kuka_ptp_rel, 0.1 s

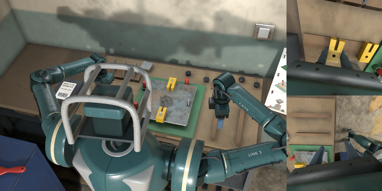R joints 95 67 -83 123 -81 99 133, 366 -266 222, -1 0 -100, -97 -25 0, 64. L joints 91 47 -111 78 -84 71 25, 530 324 57, -1 0 -100, -7 -100 0, 36. Torso joints 489. Base. Camera -429 -300 1280, 60 26 -76, 30 -95 -9

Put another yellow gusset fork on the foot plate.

R: PTP_REL {A1 0.02, A2 -0.03, A3 0.01, A4 0.07, A5 0.01, A6 0.02, A7 0.10}
L: PTP_REL {A1 1.15, A2 -1.52, A3 0.01, A4 1.02, A5 0.42, A6 0.81, A7 -4.66}
L: GRIP(25.9)
